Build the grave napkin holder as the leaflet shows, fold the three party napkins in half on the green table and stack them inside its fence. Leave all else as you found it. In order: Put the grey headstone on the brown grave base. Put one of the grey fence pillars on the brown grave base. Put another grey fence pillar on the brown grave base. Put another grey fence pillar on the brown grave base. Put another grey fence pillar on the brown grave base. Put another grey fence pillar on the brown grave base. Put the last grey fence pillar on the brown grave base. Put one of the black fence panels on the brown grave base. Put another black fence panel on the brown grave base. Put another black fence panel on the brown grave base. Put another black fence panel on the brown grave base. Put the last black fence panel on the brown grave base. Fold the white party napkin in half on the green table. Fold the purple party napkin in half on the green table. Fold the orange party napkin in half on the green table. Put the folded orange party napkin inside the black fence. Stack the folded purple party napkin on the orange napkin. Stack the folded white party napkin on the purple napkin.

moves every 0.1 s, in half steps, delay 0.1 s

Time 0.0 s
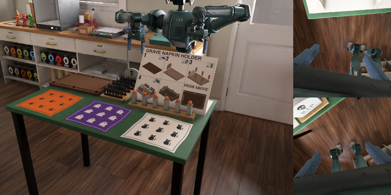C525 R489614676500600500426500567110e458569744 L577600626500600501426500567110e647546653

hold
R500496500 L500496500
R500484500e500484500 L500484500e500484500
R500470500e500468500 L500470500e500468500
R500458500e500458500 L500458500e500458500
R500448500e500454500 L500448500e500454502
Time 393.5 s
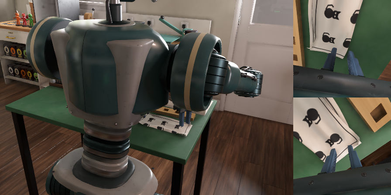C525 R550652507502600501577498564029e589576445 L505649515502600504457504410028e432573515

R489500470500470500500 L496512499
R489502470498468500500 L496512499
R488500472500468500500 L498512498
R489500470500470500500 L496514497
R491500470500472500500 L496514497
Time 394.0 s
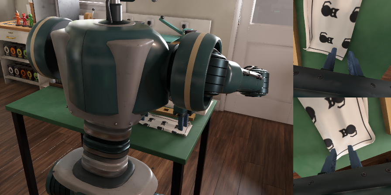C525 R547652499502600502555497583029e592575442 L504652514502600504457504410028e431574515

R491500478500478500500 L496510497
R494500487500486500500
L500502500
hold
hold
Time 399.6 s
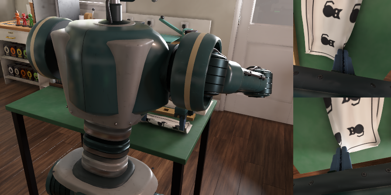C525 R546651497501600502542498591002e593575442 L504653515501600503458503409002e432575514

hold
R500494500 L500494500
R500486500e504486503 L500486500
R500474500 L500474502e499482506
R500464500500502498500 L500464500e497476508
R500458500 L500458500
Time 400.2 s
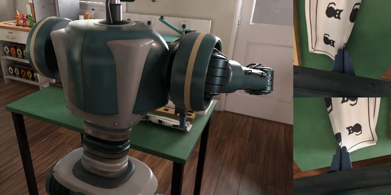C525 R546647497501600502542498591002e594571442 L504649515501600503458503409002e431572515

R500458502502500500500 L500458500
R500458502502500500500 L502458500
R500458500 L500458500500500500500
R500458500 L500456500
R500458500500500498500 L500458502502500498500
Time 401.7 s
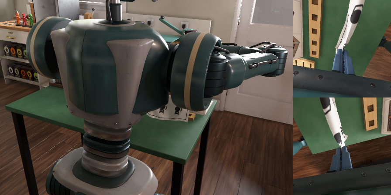C525 R546613498504600509543490590002e599554441 L505615516504600509458510410002e427556518

R500470500 L502470500502500498500e496482501
R502482500 L500482500e500488500
R502492502 L500492500e500496500
Le500500500
hold
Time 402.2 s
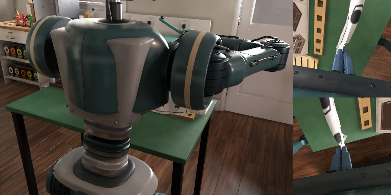C525 R546607498505599510542488590002e599552441 L505609516505599510458511410002e427554518

hold
hold
hold
hold
hold
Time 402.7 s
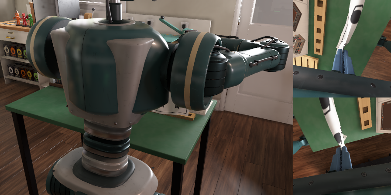C525 R546607498505599510542488590002e599552441 L505609516505599510458511410002e427554518

hold
hold
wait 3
B500502500
B500505500
R498500500 B500508500
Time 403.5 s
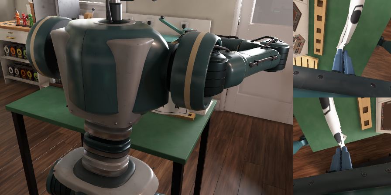C525 R546607498505599510542488590002e598552441 L505609516505599510458511410002e426554518

B501510500
B501512500
B501514500
B500516500
B500519500
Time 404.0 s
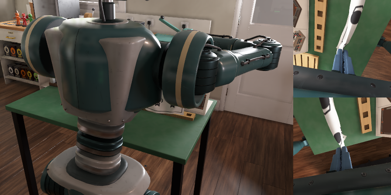C525 R540607501505599510542488590002e592552445 L499609519505599510458511410002e420554522

B501521500
B501523500
B501525500
B501527500
B501528500
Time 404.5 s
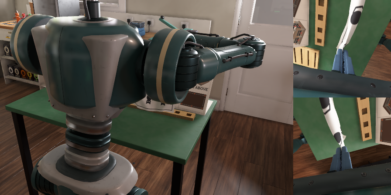C525 R529607506505599510542488590002e581552451 L488609525505599510458511410002e409554528

B501529500
B501532500
B502533501
B502535501
B501536500
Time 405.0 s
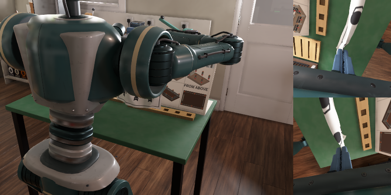C525 R514607515505599510542488590002e565552459 L473609533505599510458511410002e394554536

B501537500
B501537500
B502538500
B502539500
B502540500
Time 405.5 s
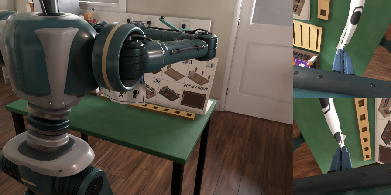C525 R496607524505599510542488590002e547552468 L455609542505599510458511410002e375554545

B501540500
B501540500
B502541500
B502541500
B502541500
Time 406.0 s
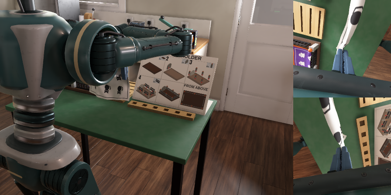C525 R477607534505599510542488590002e527552478 L436609552505599510458511410002e356554555

B501540501
B501539501
B501539500
B502538500
B502538500
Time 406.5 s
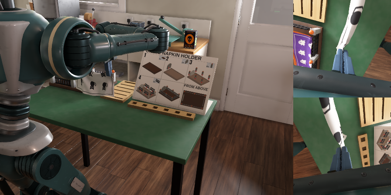C525 R458607544505599510542488590002e508552488 L416609562505599510458511410002e337554565

B502536500
B501535500
B501534500
B501533500
B501531500
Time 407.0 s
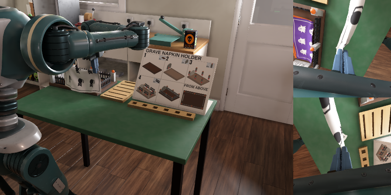C525 R440607553505599510542488590002e492552497 L399609571505599510458511410002e320554574

B501529500
B501528500
B501526500
B501524500
B501522500
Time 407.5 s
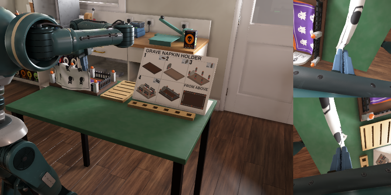C525 R427607560505599510542488590002e478552504 L385609578505599510458511410002e307554581

B501520500
B501518500
B501516500
B501513500
B500511500
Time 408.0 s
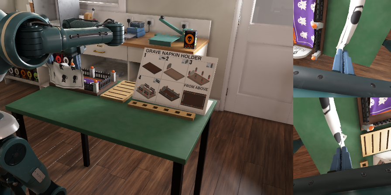C525 R419607564505599510542488590002e471552508 L377609583505599510458511410002e300554584

B500509500
B500507500
B500504501
hold
hold
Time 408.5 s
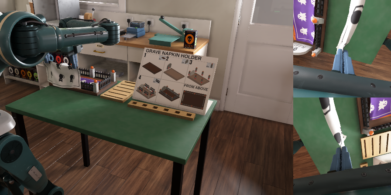C525 R414607567505599510542488590002e467552510 L373609585505599510458511410002e295554586

hold
hold
hold
R500498502 L498498502
R497494506502500498500 L497494506502500498500
R492488513504500499500 L494488513504500499500
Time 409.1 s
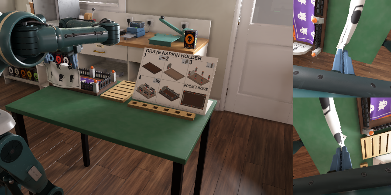C525 R415607567505599510542488590002e467552510 L373609585505599510458511410002e295554586

R489484519504500499500 L491484519504500499500
R488478526507500497500 L486480526507500497500
R485474532509500495500 L483474532509500495500
R482470538509500495500 L482470538509500495500
R483470544509500495500 L483468542509500495500
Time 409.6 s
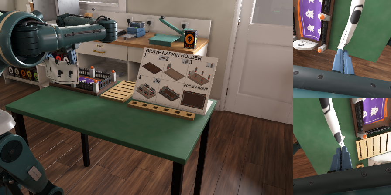C525 R411601573508598516542482589002e463549515 L370603591508598516459518411002e289551585

R492472549511500496500 L488472549511500496500
R500478551513500496500 L496478552513500496500
R508486552515500494500 L508484554515500494500
R516492555515500492500 L516490555515500492500
R522498554515500492500 L520498554515502492500
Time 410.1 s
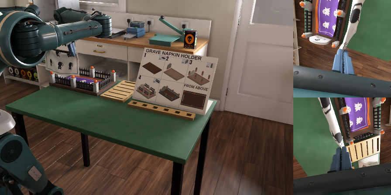C525 R410596587512596527541470587002e457546520 L369597605512595527460530413002e287549585

R526500553515500492500 L524500552513500494500
R526500553513500494500e493496505 L526500553513500494500
R526500553513500494500 L524500552515500494500
R526500553513500492500 L524502552515500492500
R524502550513500494500 L524502552513500492500
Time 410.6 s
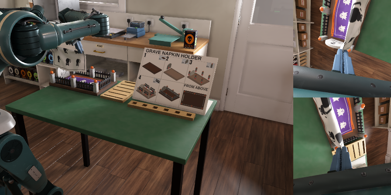C525 R417595601518591538539458582002e455546522 L375597619518590539461543418002e291551586

R524504552515500494500 L524502552513500494500e518498503
R526506553515500492500 L526502553515500494500
R524506550513500494500 L524504552513500494500
R524506550511500496500 L522508550511500494500
R524510550511500494500 L522510550511500494500
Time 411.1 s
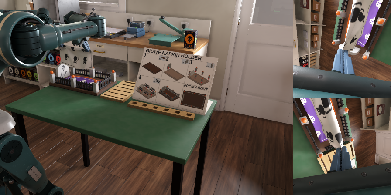C525 R424597615523584549536446576002e451549525 L382598634523584549464554424002e297552586

R525512548511500494500e480506513 L525510548511500496500
R525512548511500496500 L524510550511500496500
R523512548511500496500 L523514548511500494500
R521522544511500494500 L521522544511500494500
R520528542511500494500 L520528542511500496500
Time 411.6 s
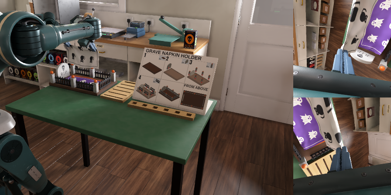C525 R430600629527578556533438571002e444553529 L388602647527578557467563430002e305556586

R515538533 L515538533507500497500
R513544522 L510544524
R508546515 L507546517
R504544511 L506544511
R503536507 L503538507
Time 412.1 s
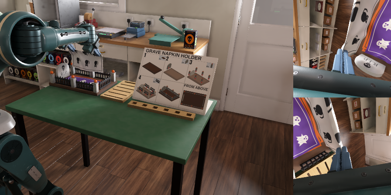C525 R433611636528576559532434568002e437560531 L392613654528575560468566432002e311562585

R501530504 L501528506
R502518502 L501518504
R502512502 L500512502
hold
hold
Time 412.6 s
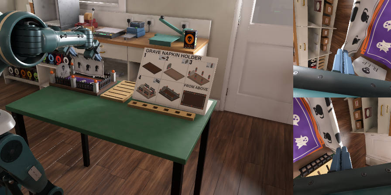C525 R434617637528576559532434568002e435563532 L392619655528575560468566432002e312564585

hold
hold
hold
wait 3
R500502498 L500502500
R499508494 L499508496
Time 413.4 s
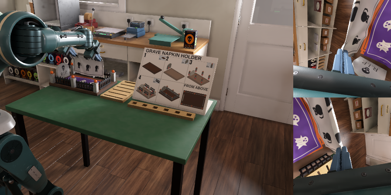C525 R434617637528575559532434568002e435563532 L392619655528575560468566432002e312564585

R497516491502498500500 L497516491
R496522489 L496522489
R494522485498500500500 L494524487498500502500e496500501
R493524483496500501500e507502497 L492524485495500503500e496500501
R492524485493500503500 L492520485493500503500
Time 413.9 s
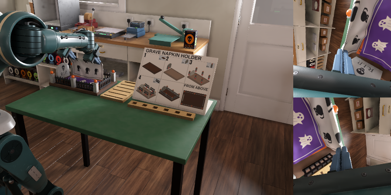C525 R432623633527576559532435569002e438565530 L391624652527576559467565431002e311566585

R492522485493500503500 L491524482493500503500
R491524482491500505500 L491524482491500505500
R493522483491500505500 L491522482491500505500
R493522481489500506500 L493522483489500504500
R491522480487500506500 L491522480487500506500
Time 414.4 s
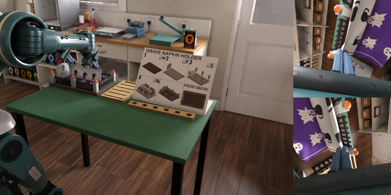C525 R430629629524582553535442574002e438567530 L388630647525582552465557426002e310567584

R491522480487500506500 L491522480487500506500
R491522482487500506500 L491522482487500506500
R494516485489500504500 L494518487491500505500
R495510491 L495510491493500503500
R499504496498500500500
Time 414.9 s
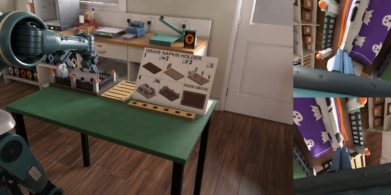C525 R428633625520587544537451579002e437568530 L386635643521588544463548421002e311569584

hold
hold
hold
R498502498498500502500 L498502498498500502500
R497506493495500503500 L497506493495500503500
R494514487491502505500 L494514487491498505500
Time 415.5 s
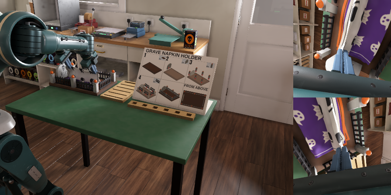C525 R428634624519588542537453580002e437568530 L386636642520589542462546420002e311569584

R491518482487502506500 L491518482489498506500
R489520480485500506500 L491520480487500506500
R489520478485500506500 L491520478485500508500
R489520478485500508500 L491520478485500508500
R489518480487500508500 L491520478487500506500
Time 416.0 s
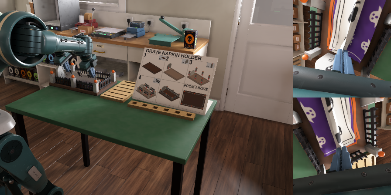C525 R425639619514594530540466585002e434570530 L384641637514594531460533415002e313570583

R489518480487500506500 L489520478487500506500
R489520480487500506500 L489520480487500506500
R491520480487500506500 L491520480487500506500
R491518482489500506500 L493520481489500506500
R494514487491500505500 L494516487491500505500
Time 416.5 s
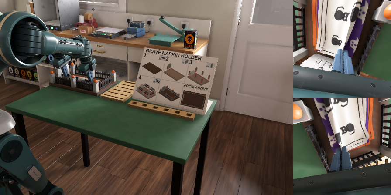C525 R422644613509598519542479588002e431573531 L381646632508598520459521411002e315572583

R497510491493500503500 L495510491493500503500
L499504496496500501500
R498502498
hold
hold
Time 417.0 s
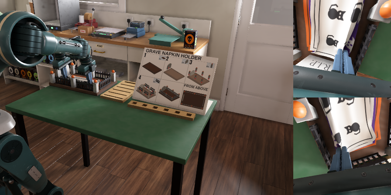C525 R422646612507598516542482589002e430573531 L381648631507598516458518411002e316573582

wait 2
R498500498 L498500500
R499500496500500498500 L496500497502500498500
R499502494 L497500493
R499502494502502498500 L497500495502502498500
L498500498
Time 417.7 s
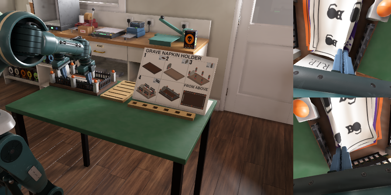C525 R422646611509598517542481589002e432574530 L380648630508598518458520411002e313573582

R500500500500500500500
hold
hold
hold
R500500500500500500512 L500500500500500500512
hold
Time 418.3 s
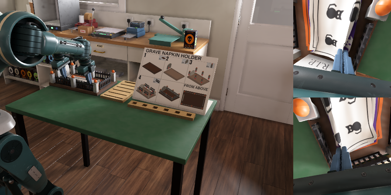C525 R422646611509598517542481589002e432574530 L380648630509598518458520411002e313573583

hold
hold
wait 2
R500496500 L500496500
R498490500 L500490500
R500480498 L500480500e493484505
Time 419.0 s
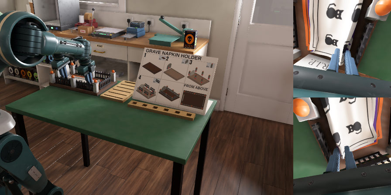C525 R422646611509598517542481589014e433573530 L380647630508598518458520411014e313573583

R500472498502498500500 L500474498500498500500e495478507
R500468498 L500470498e491482505
R498468500e514478500 L500468498
R500470500 L498470498
R500470500 L500470500
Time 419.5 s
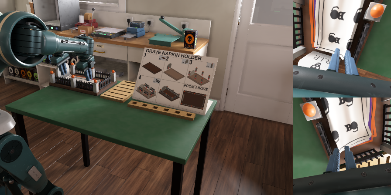C525 R421638611509598518541480589014e437569530 L380640629508598518459520411014e310568584

R500472498498500502500 L500470500
R500468500 L500470498
R500468500 L500470498498500502500
R498470500 L500468500
R500470500498500500500 L500470500
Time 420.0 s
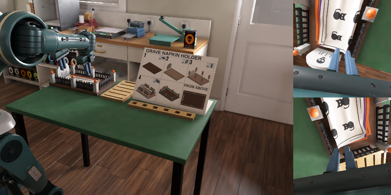C525 R421630610508598517541481589014e439565530 L380631629508598517459519411014e310564585

R500470500 L500472500
R498478500 L500478500
R500488500 L500486500498500500500
hold
R500498500
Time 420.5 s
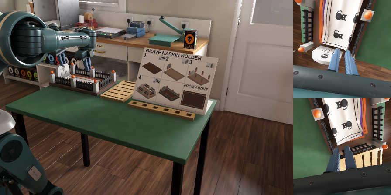C525 R421624610508598517541481589014e440563530 L380626629508598516459518411014e309562585

hold
hold
R497496493500500502536 L495496491500500500536
R492490485 L491490482
R485478467500502500500 L485478467
R479470454500502500540e542482480 L479472454500500500540
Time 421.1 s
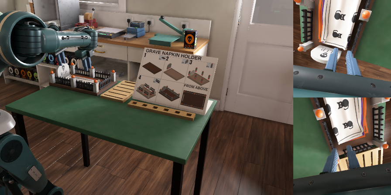C525 R420622608507598517541482589033e444562528 L378624626508598516459518411031e305562586

R474470447498500502540e542478476 L474470447500500500540
R474476445498500502540 L474474445500500502540e458484499
R473482443498500500540 L475480443500502502540e460486498
R473486441500500500540 L473486441500502500540e458486497
R471488441500500502537 L471490441498500500539e460494496
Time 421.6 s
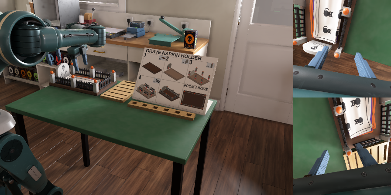C525 R413615593507598516542482589078e454558522 L372617612507598517458519411076e293558585

R471488443 L471490441e464498494
R471488443498500500500 L473490441e464494494
R471490441 L473492441e471498493
R471490443 L473490441e469496493
R473490441 L471490441500500500500
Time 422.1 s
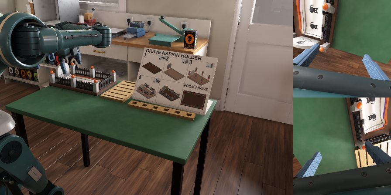C525 R406612577507598516542482589110e459556518 L364614596508598516458518411110e284557584

R471492441 L471492439
R472488445 L475490443
R478492458 L480494458
R488496474 L488498474
L494500489
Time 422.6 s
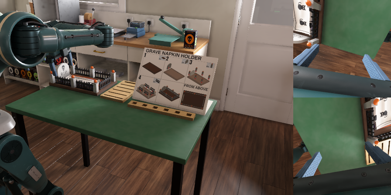C525 R399610564508598516542482589110e461556517 L358612582508598517458519411110e278556582

R498500498 L498500498
hold
hold
hold
hold
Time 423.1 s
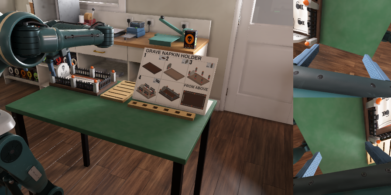C525 R399610563507598516542482589110e460556517 L357612581508598516458518411110e278556582

hold
R498500500
hold
hold
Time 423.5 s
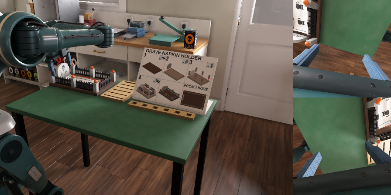C525 R399610563507598516542482589110e460556517 L357612581508598516458518411110e278556582

hold
hold
hold
hold
hold
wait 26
done
